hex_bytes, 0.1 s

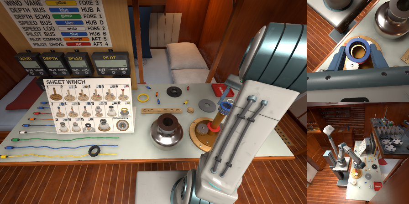R 307 408 356, -42 79 -44, -72 0 69, 48. Base. Head -1 47. Camera 647, 0 73 68, 100 0 0

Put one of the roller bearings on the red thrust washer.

7EF801814800800800A72800800800800800
